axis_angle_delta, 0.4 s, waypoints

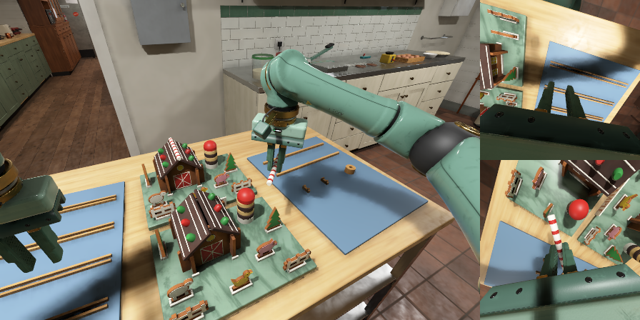R 527 -303 166, 1 0 -100, 71 71 0, 11. L 470 142 179, 0 0 -100, 0 100 0, 23. Base. Head -26 34. Camera 176 -39 478, 74 -36 -56, -44 -90 0

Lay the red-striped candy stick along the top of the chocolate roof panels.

right position: -1.4 10.8 2.4; rotation: 0.00 0.00 1.00 24.6; gripper: 0.9
left position: 0.1 0.0 0.0; rotation: 0.69 0.72 -0.08 0.2
base: 0.0 0.0 0.0
head: 0.1 0.0
